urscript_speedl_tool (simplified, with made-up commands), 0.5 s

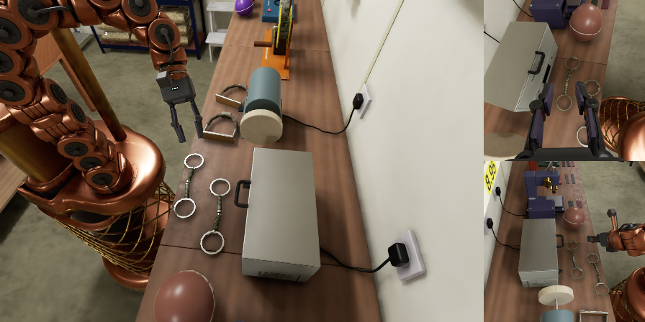R -125 444 421, 25 70 -67, -97 17 -17, 34. Camera 714, 0 80 61, 100 0 0

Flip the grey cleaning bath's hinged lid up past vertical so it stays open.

speedl(in_tool([0.047, -0.071, 0.151, 0.16, -0.87, 0.48]), a=5)
rq_move(198)
